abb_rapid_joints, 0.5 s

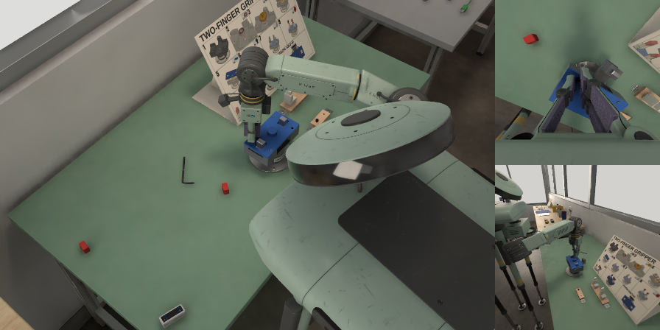R joints 90 110 -69 123 -62 95 -6, 560 -134 119, 0 0 -100, 70 -72 0, 9. Torso joints 609. Base. Camera -106 454 1173, 45 -39 -80, -65 -76 0
MoveAbsJ [89.7,110.5,-68.9,123.2,-61.5,95.0,-5.6], vmax, fine, tool0;
g_MoveTo 9.1;
Set_torso [609.0];
Set_base [0.0,0.0,0.0];

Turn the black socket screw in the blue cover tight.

MoveAbsJ [87.3,104.8,-66.6,123.0,-64.6,100.5,-62.4], vmax, fine, tool0;
g_MoveTo 12.4;
Set_base [0.0,-0.2,0.0];
